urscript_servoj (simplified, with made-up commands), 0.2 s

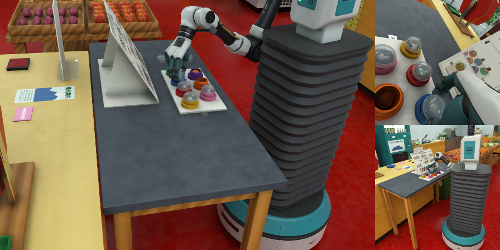R joints 17 -1 112 16 -93 -22, 491 -179 870, 0 0 -100, 89 46 0, 41, tips 15 17 124, 24 72 126, 7 74 125, -10 43 56, -22 42 51. Torso joints 341. Base. Camera 1139 908 1463, -45 -70 -55, -86 51 5
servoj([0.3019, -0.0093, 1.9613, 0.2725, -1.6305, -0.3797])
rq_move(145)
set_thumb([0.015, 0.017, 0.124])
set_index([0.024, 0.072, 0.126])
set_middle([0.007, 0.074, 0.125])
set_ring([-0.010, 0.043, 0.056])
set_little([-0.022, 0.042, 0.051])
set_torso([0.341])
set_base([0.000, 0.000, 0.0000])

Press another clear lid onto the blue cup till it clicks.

servoj([0.2981, -0.0074, 1.9576, 0.2740, -1.6223, -0.3809])
rq_move(182)
set_thumb([0.016, 0.029, 0.122])
set_index([0.023, 0.066, 0.125])
set_middle([0.006, 0.068, 0.123])
set_little([-0.021, 0.041, 0.051])
